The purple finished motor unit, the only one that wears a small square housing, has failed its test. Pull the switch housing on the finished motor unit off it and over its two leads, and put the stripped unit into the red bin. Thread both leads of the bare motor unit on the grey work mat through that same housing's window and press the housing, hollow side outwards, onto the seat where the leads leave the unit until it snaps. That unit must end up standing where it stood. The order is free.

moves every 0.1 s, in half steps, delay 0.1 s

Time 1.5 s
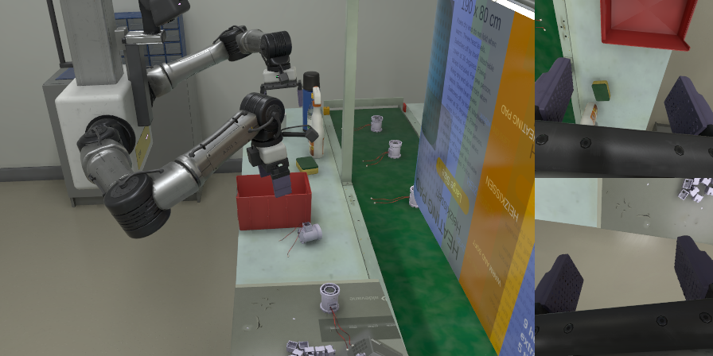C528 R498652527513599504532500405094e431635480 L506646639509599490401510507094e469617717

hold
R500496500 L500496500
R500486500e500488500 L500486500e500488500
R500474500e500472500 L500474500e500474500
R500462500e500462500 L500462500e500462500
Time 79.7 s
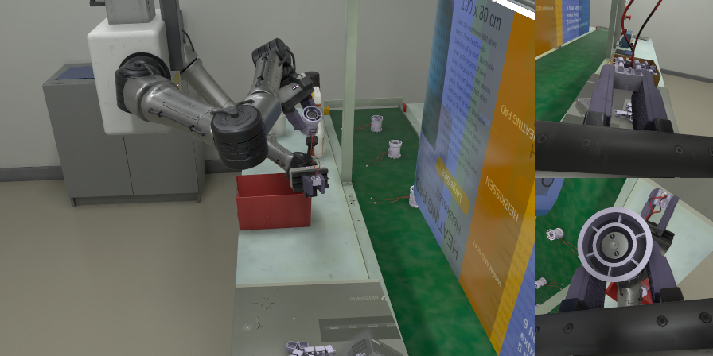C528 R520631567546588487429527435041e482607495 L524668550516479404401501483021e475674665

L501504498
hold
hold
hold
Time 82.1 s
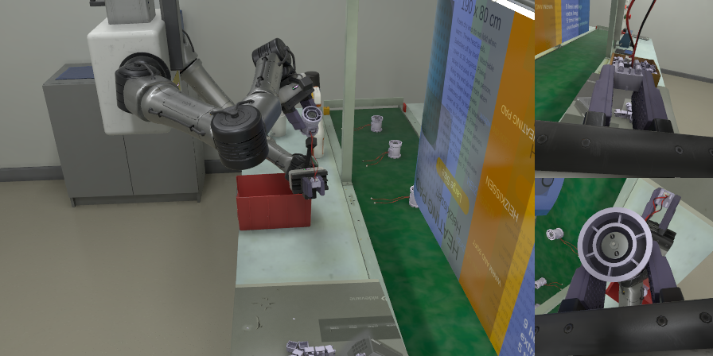C528 R520631567546588487429527435041e482607495 L524668550516479404401501483021e474675664

hold
hold
L501500498
L502498496
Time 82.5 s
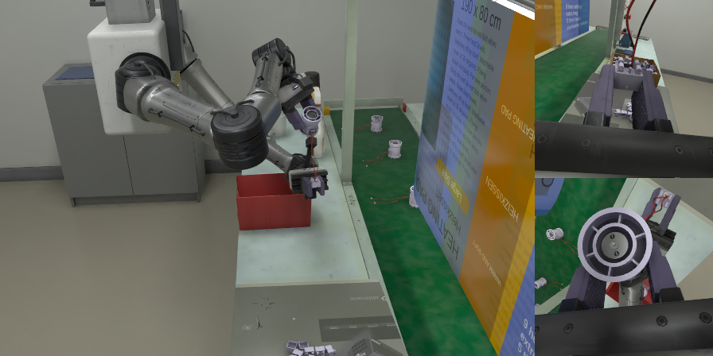C528 R520631567546588487429527435041e482607495 L524668550516479404401501483021e474675664

hold
hold
hold
hold
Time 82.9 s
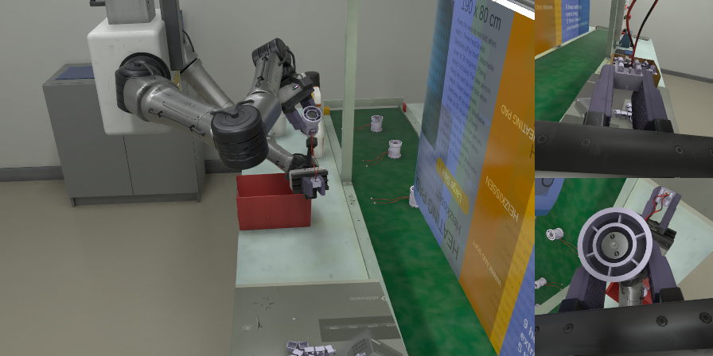C528 R520631567546588487429527435041e482607495 L524668549516479404401501483021e475674664

hold
hold
L500500500500510500500
L498500499500520500500
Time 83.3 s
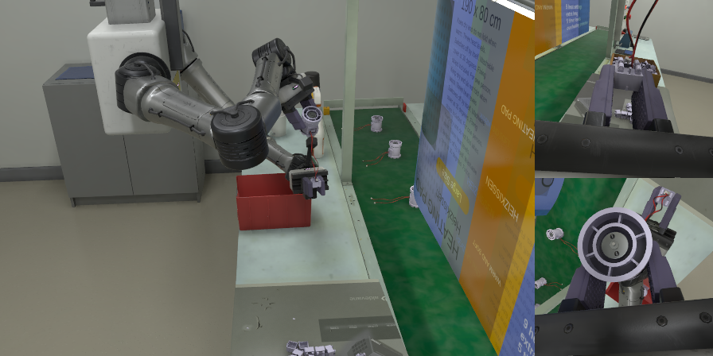C528 R520631567546588487429527435041e482607495 L524668549516479404401501483021e474674664

L500500500500524500500e536472500
L500500500501524498500
L500500500503524499500
L498498499500524500500
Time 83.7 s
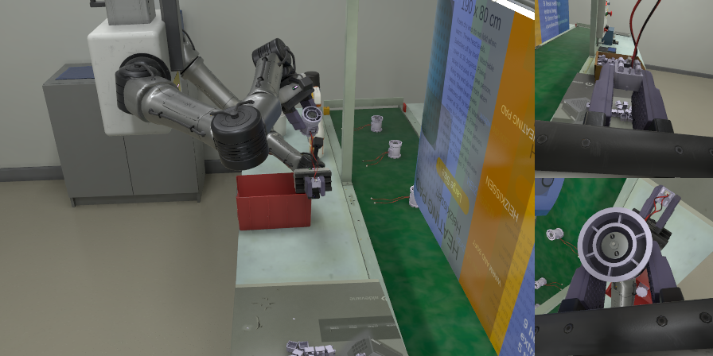C528 R520631567546588487429527435041e482608495 L524668549501479402400501498021e481669663

L498500499500524500500
L498500499501522498500
L500500500501514498500
hold
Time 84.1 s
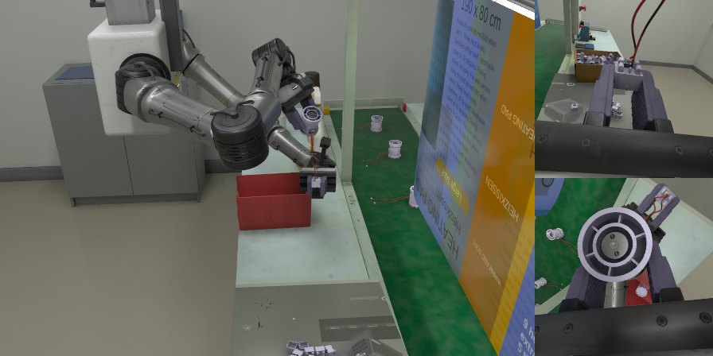C528 R520631567546588487429527435041e482608495 L524668549484479403401502516021e485664660

hold
hold
hold
hold
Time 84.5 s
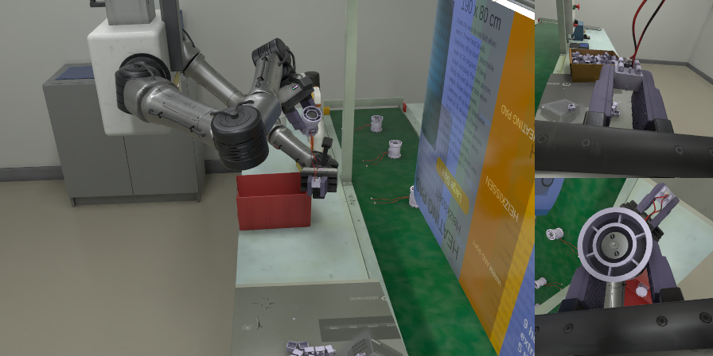C528 R520631567546588487429527435041e482608495 L524668549482479404402502518021e485663659

hold
L501500498
L503498499
L503496499
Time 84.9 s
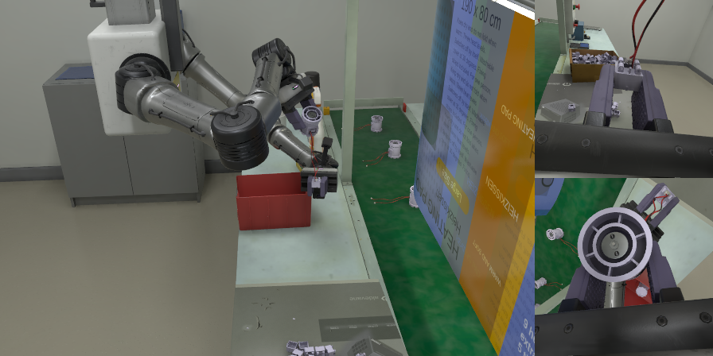C528 R520631567546588487429527435041e482608495 L524668549482479404402502518021e485663659

L502496501
L499494502
L499494502
L499494502
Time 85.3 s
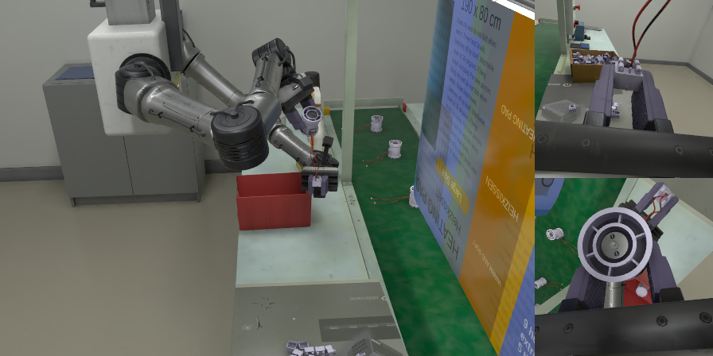C528 R520631567546588487429527435041e482608495 L524667549482479404402502518021e486662659

L500494504
L500492504
L500494504
L499496502
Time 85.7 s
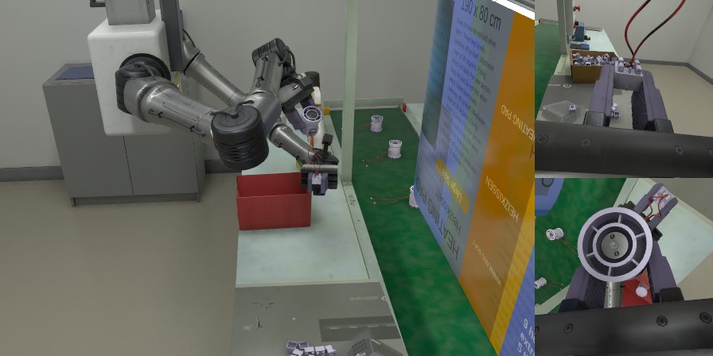C528 R520631567546588487429527435041e482608495 L524666550482479404402502518021e486662660

hold
hold
hold
hold
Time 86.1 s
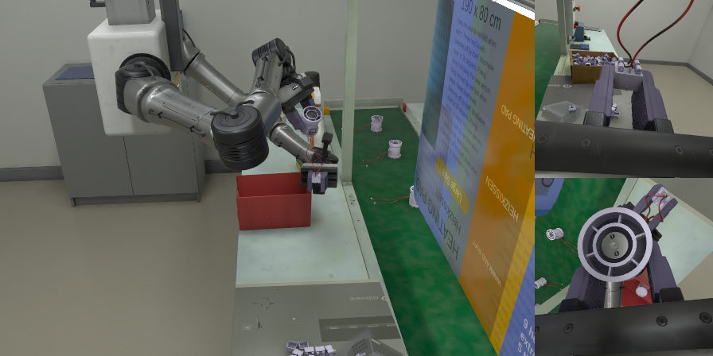C528 R520631567546588487429527435041e482608495 L524665550482479404402502518021e486662661

hold
hold
hold
hold
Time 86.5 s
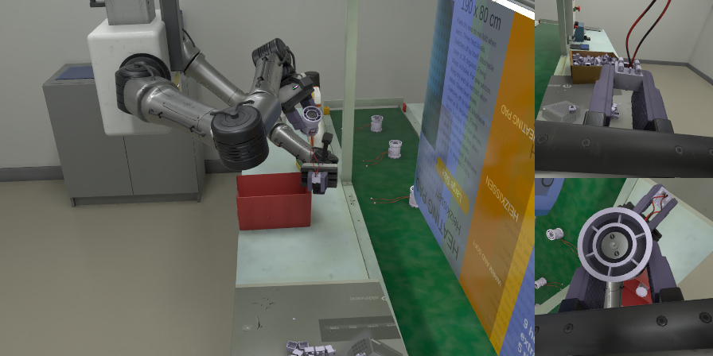C528 R520631567546588487429527435041e482608495 L524665550482479404402502518021e486662661

hold
hold
hold
hold
